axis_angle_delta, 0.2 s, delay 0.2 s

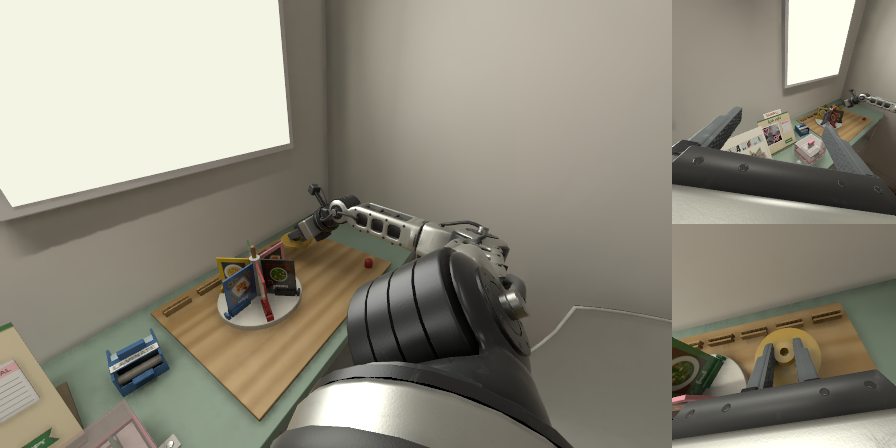R 397 -659 92, 78 -22 -59, -27 -96 0, 25. L 304 240 439, 60 -79 -11, -79 -57 -22, 110. Base. Head -70 28. Camera 71 -86 473, 29 -83 -47, -94 -33 0

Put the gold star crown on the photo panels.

right position: -1.0 3.1 7.6; rotation: 0.00 -0.01 1.00 2.8; gripper: 0.0
left position: 0.0 0.0 0.0; rotation: -0.17 -0.25 -0.95 0.1
base: 0.0 0.0 0.0
head: 0.1 0.0
